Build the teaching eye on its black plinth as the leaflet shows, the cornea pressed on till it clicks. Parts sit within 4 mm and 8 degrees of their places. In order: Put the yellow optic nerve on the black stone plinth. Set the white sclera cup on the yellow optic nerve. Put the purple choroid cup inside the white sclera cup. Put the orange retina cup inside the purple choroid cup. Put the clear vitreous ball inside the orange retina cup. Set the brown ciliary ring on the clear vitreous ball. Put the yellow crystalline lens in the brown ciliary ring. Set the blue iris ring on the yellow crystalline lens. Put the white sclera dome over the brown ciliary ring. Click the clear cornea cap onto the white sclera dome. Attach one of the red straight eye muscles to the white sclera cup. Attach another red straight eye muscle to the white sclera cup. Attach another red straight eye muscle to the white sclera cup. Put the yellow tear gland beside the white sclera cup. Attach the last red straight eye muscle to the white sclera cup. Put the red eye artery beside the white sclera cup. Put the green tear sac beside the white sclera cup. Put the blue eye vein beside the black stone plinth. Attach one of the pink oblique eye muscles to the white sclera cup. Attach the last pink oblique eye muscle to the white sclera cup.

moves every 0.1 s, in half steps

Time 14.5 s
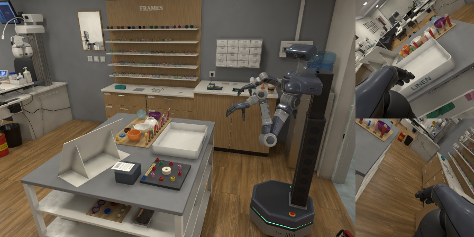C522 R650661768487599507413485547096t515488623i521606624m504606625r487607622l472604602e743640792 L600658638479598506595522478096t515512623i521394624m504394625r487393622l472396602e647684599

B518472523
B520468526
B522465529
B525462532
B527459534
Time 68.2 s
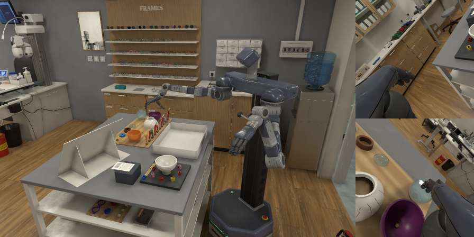C522 R445686758500600500400500509096t515464607i521629608m503629609r488630606l470622587e545638733 L575658519483598486573522564096t515512623i521394624m504394625r487393622l472396602e634684534

R498538518
R502520508
R502504502
hold
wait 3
R504498498
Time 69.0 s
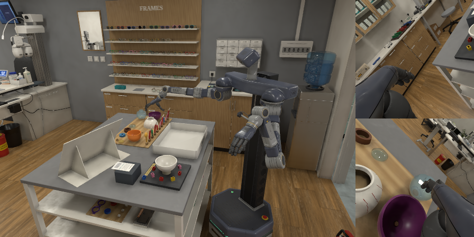C522 R445691759500600500400500509096t515464607i521629608m503629609r488630606l470622587e544640732 L575658519483598486573522564096t515512623i521394624m504394625r487393622l472396602e634684534

R504496496
R504496496
hold
hold
R502512500t500503503i500495504m501495504r500495504l502495505
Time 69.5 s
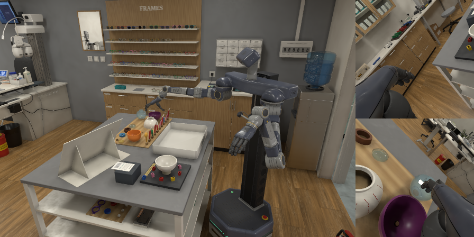C522 R445691759500600500400500509096t515464607i521629608m503629609r488630606l470622587e544640732 L575658519483598486573522564096t515512623i521394624m504394625r487393622l472396602e634684534

R502524500t500504505i500494505r500494505l502495506
R502526498500502498500m500495504l501495505
R502520498t500504503i500495504m500495504r500495504l500495505
R504512500500500500500t500504502i500495504m500495504r500495504
Ri500495504m500495504r500495504l500496504
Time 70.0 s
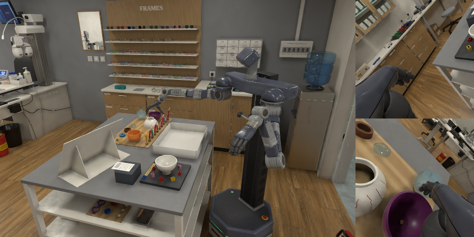C522 R445697759501600500400501510096t515470612i521621615m504621616r488622612l472613596e543643731 L575658519483598486573522564096t515512623i521394624m504394625r487393622l472396602e634684534

Rt500503502i500494504m500495504r500494504l500495503
Ri500494504m500495504r500494504
Ri500494503m500495503r500494504l500493505
Rt500502501i500495503m500494503r500495503l500494504
Rt500504503i500495503m500494503r500494503
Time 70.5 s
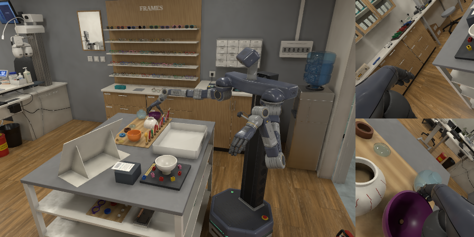C522 R445697759500600500400500510096t515474615i521613620m504615621r488614618l472604602e543643731 L575658519483598486573522564096t515512623i521394624m504394625r487393622l472396602e634684534

Rt500504503i500501500m500495503r500494503l500496502
Rt500505503m500495503r500495502l500497502
Rt500505502m500495502r500495501
Rt500505503i500501499m500500499r500496500l500498501
Rt500505503r499494500l500495502
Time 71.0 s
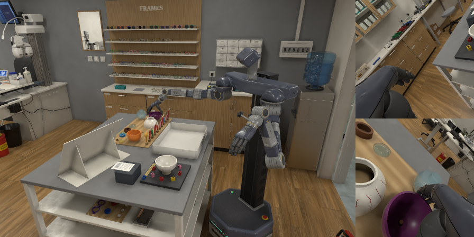C522 R445697759500600500400500510096t515481619i521613620m504609624r488604621l472597606e543643731 L575658519483598486573522564096t515512623i521394624m504394625r487393622l472396602e634684534

Rt500501500i500497501m500498500r499500500l500506497
Rt500508502i500493503m500494502
Rt499515503i500490504m500491502r501501501
Rt499519504i499489504m500490502r500499501
R502492498m500489502r500498501
